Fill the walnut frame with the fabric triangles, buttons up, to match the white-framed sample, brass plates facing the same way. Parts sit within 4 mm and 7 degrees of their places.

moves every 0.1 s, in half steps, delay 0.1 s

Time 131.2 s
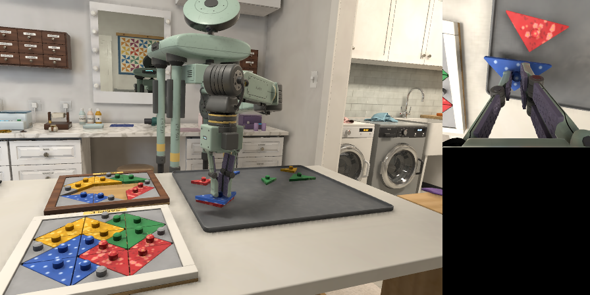C511 R496555417500600500585500553013e537504497

R394484528500476500500e466496483
R394490528500476500500
R394494530500476502500
R394494530500474502500
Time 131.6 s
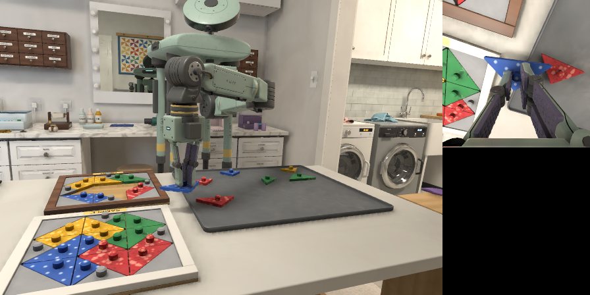C511 R477553422501600500576500565013e532503494

R394494528500476500500
R392498528500476500500
R394500528500476500500
R394500530500476502500
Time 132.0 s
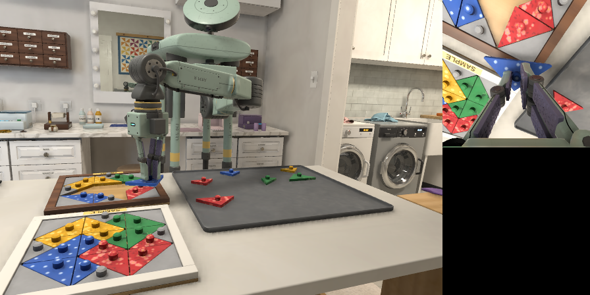C511 R455552428501600500563500578013e521502490

R392502530500476502500
R392506528500474502500
R394508528500474500500
R398512528500476500500
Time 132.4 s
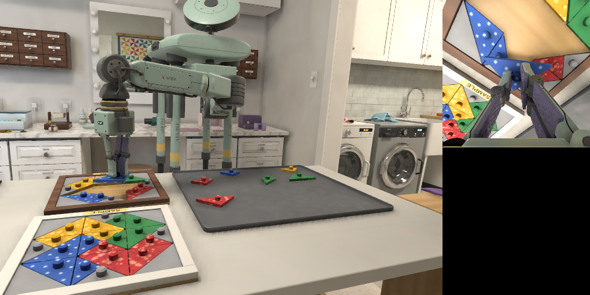C511 R432553434500600500548500588013e507502487

R404516527500476500500
R424520521500478500500
R443526515500480502500
R469522507498486502500
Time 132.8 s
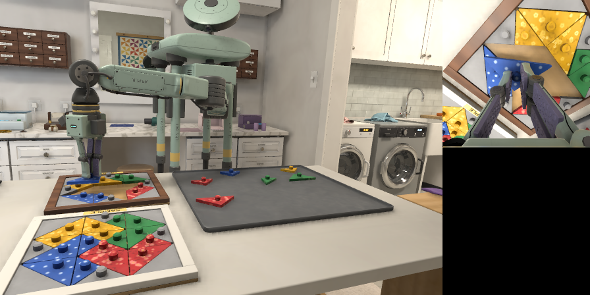C511 R414557439501600500533499595013e492503486

R486512503
R496502502500498500500
hold
hold
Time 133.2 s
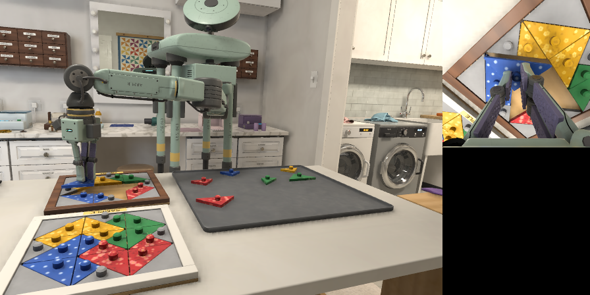C511 R411559440500600500528500596013e489504486

R500512500500498500500
R500526500
R500528500
R500522498
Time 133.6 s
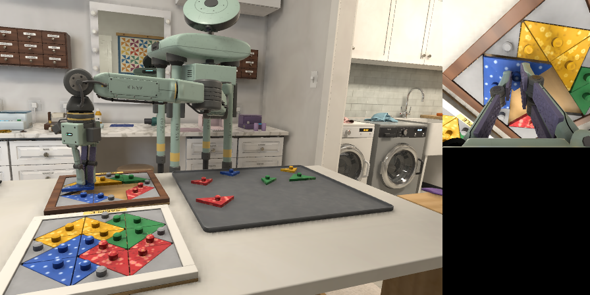C511 R411562440500600500527500596013e489505485

R498512498
R498510496
R498508498
hold
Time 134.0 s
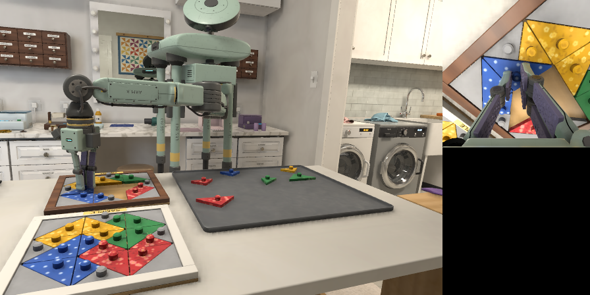C511 R411565439500600500527500596013e489507485

hold
R500500500
hold
hold
R500500500500500500513
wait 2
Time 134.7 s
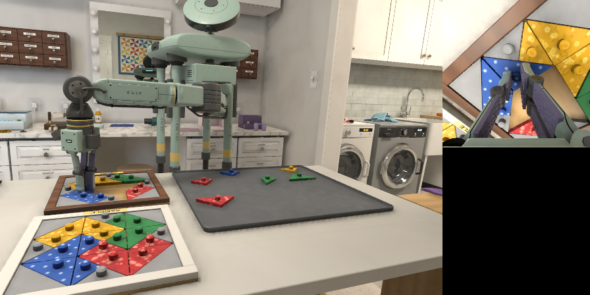C511 R411565439500600500527500596014e489507485

hold
hold
hold
R500494500
R500482500
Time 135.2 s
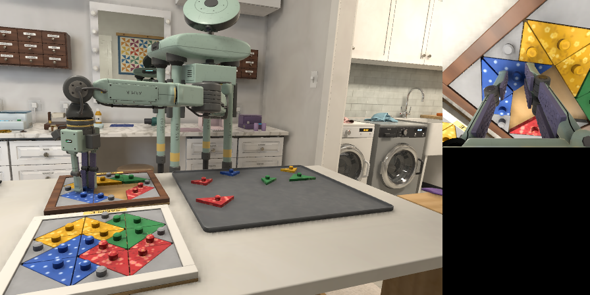C511 R411565439500600500527500596026e489507485

R512468499500506500500
R536460497500520500500
R568462494500530500500
R592470493500532500500
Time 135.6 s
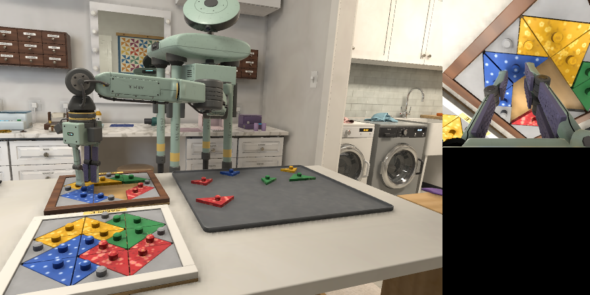C511 R414560439500600500533500594026e491505485

R606478492500534500500
R614484491500534500500
R614490491502534500500
R612494492502534500500
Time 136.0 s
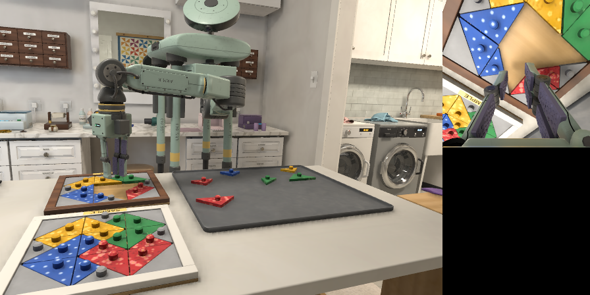C511 R435555437500600499554501584026e510502487

R614496489502534498500
R612498490500532498500
R612500492500532500500
R612502492502534500500
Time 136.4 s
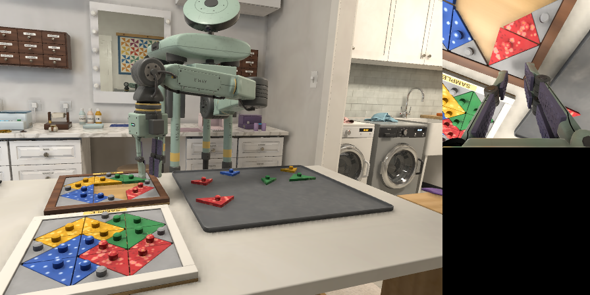C511 R458554435500600499573500568026e528502492

R614504491502534500500
R610508492500534498500
R610514492500534498500
R602516492500534500500
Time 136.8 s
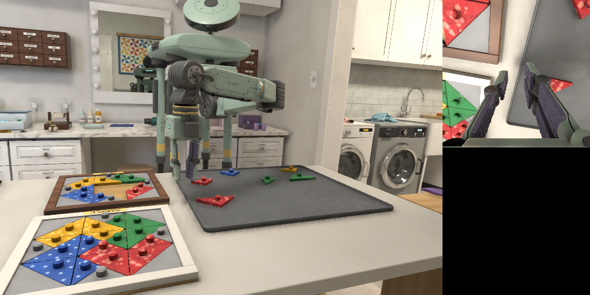C511 R481554434500600500587500549026e543504500

R584522492500532500500
R558526495500528500500
R532522497500520498500
R514512499
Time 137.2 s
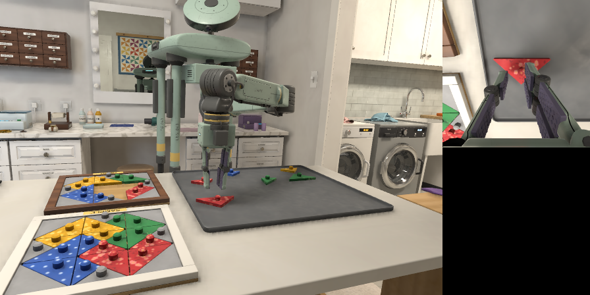C511 R500559433499600500597501526026e552508506

hold
hold
hold
R498514500
R498528500
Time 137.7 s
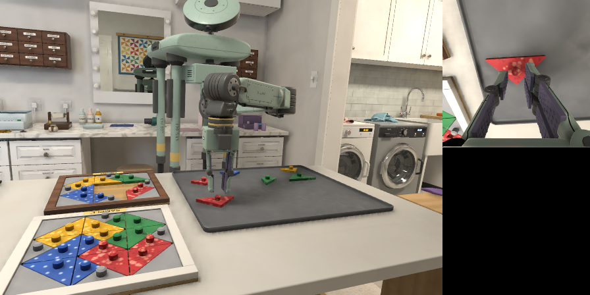C511 R501560432500600500597500524026e552508506

R498530500
R500518500
R500508500
hold
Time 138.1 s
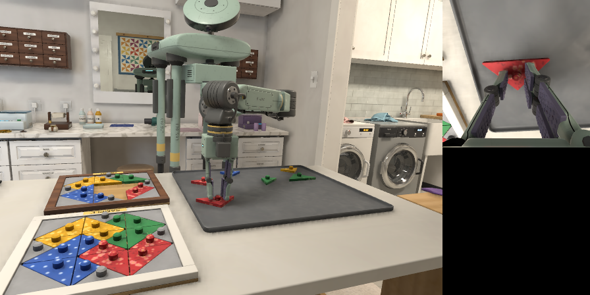C511 R500565432500600500597500524026e553510506

hold
hold
R500500500502500500474
hold
hold
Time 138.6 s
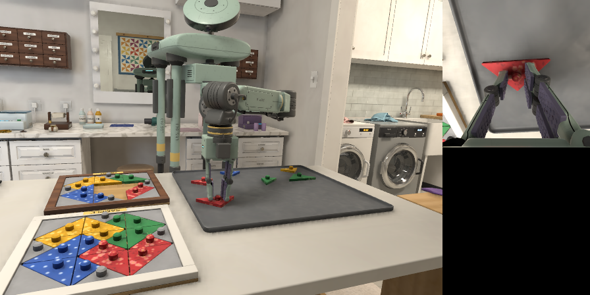C511 R500566432500600500597500524026e553510506

hold
hold
hold
hold
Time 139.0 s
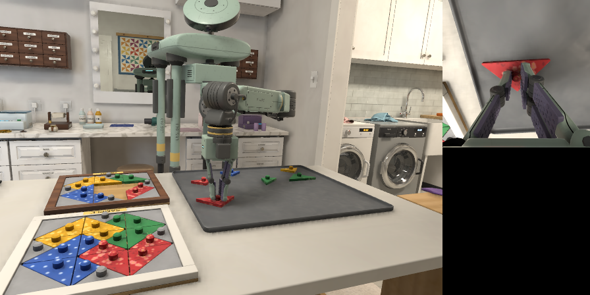C511 R500566432500600500597500524013e552510506

hold
R500490500
R500474500
R496464500498492500500e498488500
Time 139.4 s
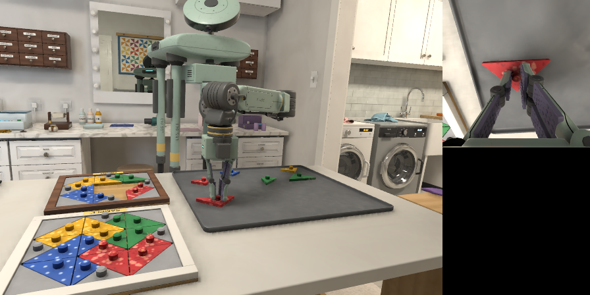C511 R500564432500600500597500524013e552509506

R492466501500476500500e494490497
R482474502500464500500
R472476501500460500500
R462480504500460500500
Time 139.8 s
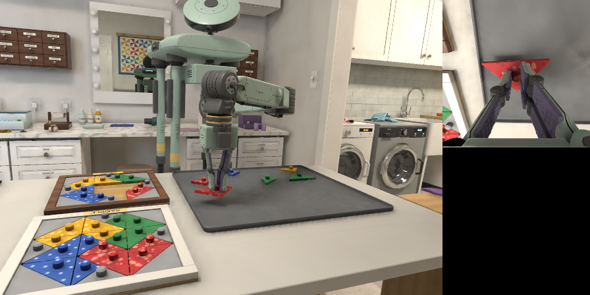C511 R499558432500600500593500538013e551508505

R460484504500458500500
R460488502500460500500
R458490502500460500500
R458492502500460502500
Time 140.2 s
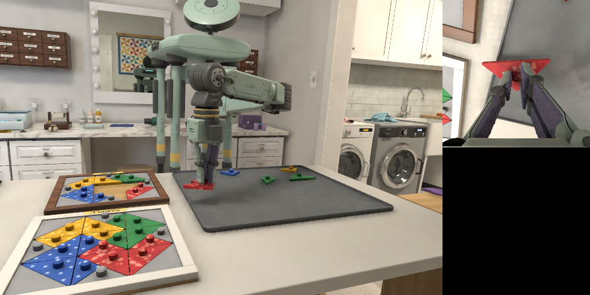C511 R491555433500600500578500563013e547505503

R456492504500460502500
R458494502500460500500
R458494502500460500500
R458496502500458500500
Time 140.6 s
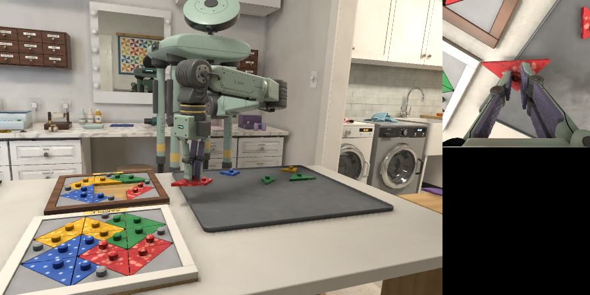C511 R481553434500600500553500585013e541502499

R458496504500460500500
R458498504500460500500
R456498502500460500500
R456498502500460500500
